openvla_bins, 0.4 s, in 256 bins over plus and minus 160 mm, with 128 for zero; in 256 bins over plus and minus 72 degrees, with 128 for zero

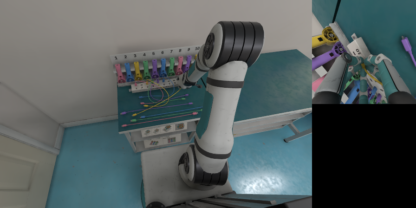R 201 -161 957, 6 -9 99, -97 24 8, 11, tips 0 -15 144, 11 -3 142, 7 10 142, -10 11 143, -12 -4 142. Base. Head -10 56. Camera 756, 0 -56 -83

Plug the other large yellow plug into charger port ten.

130 130 125 106 123 122 0 128 127 129 131 127 130 130 130 129 126 131 130 125 127 130 128 128 128 128 128
